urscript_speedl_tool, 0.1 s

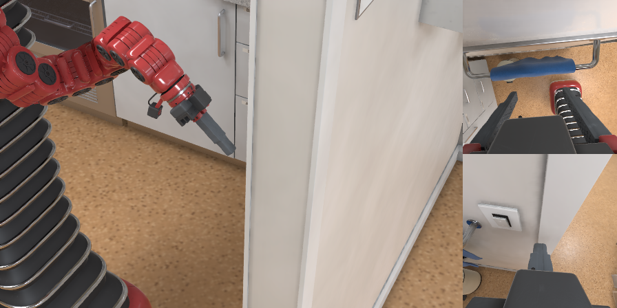R 1 997 1212, 65 70 -30, -42 0 -91, 0. L 170 938 1545, 0 100 0, -48 0 -88, 80. Camera 2184, 0 64 77, 100 -1 0

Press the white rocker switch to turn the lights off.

speedl(in_tool([0.013, -0.113, 0.009, -0.04, 0.05, -0.01]), a=5) # right
rq_move(255) # right
speedl(in_tool([0.000, 0.001, 0.000, 0.00, 0.00, 0.00]), a=5) # left
rq_move(0) # left
